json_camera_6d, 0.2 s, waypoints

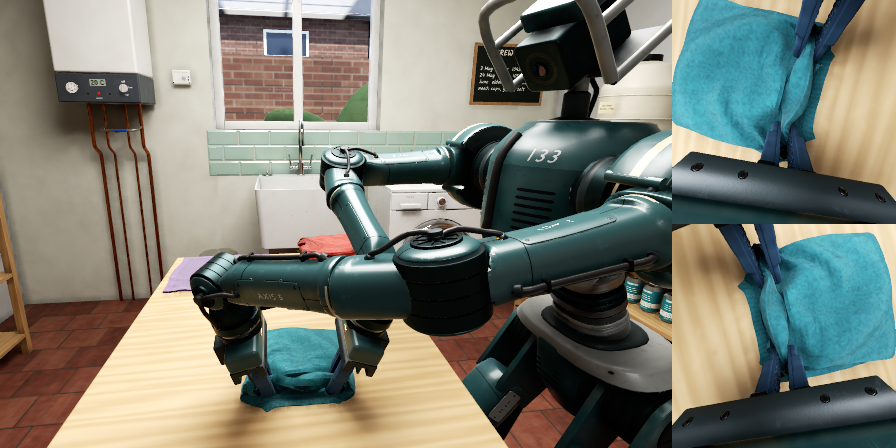R -3 253 645, -37 85 36, -11 -43 90, 11. L -110 255 635, 22 86 47, 15 44 -88, 10. Base. Camera 1230, 1 -97 -26
{"right": {"position": [-0.003, 0.253, 0.645], "rotation": [-0.921, -0.294, -0.255, -0.111, -0.430, 0.896], "gripper": 0.011}, "left": {"position": [-0.110, 0.255, 0.635], "rotation": [0.963, -0.268, 0.035, 0.154, 0.441, -0.884], "gripper": 0.010}, "base": [0.000, 0.000, 0.000]}

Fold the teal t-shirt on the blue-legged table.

{"right": {"position": [-0.004, 0.255, 0.650], "rotation": [-0.923, -0.285, -0.258, -0.102, -0.465, 0.879], "gripper": 0.005}, "left": {"position": [-0.110, 0.258, 0.638], "rotation": [0.963, -0.267, 0.035, 0.162, 0.469, -0.868], "gripper": 0.006}, "base": [0.000, 0.000, 0.000]}
